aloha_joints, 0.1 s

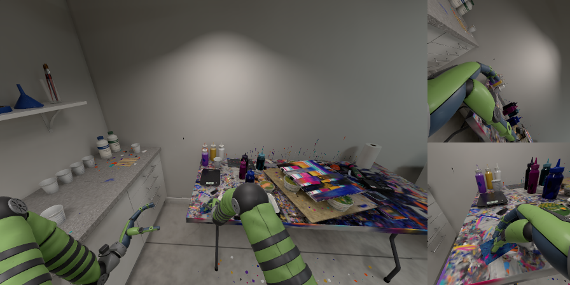R joints -35 66 -20 97 21 -31 36, 744 92 18, 35 52 -78, 91 -39 14, 15, tips 15 26 146, 23 56 144, 6 56 144. L joints 43 33 -1 139 117 87 -100, 521 316 208, 56 -82 11, -82 -57 -5, 118, tips 15 27 141, 23 -110 144, 6 -110 144. Torso joints 420. Camera 65 7 807, 91 5 -41, 6 -100 0
[0.745, 0.577, -0.014, 2.429, 2.043, 1.520, -1.750, 1.00, 0.015, 0.027, 0.141, 0.023, -0.110, 0.144, 0.006, -0.110, 0.144, -0.618, 1.157, -0.350, 1.687, 0.373, -0.547, 0.621, 0.13, 0.015, 0.026, 0.146, 0.023, 0.056, 0.144, 0.006, 0.056, 0.144, 0.420]

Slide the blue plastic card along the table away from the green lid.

[0.744, 0.576, -0.014, 2.429, 2.044, 1.519, -1.749, 1.00, 0.015, 0.027, 0.141, 0.023, -0.110, 0.144, 0.006, -0.110, 0.144, -0.626, 1.174, -0.334, 1.664, 0.366, -0.529, 0.613, 0.15, 0.014, 0.024, 0.146, 0.023, 0.056, 0.144, 0.006, 0.057, 0.145, 0.419]
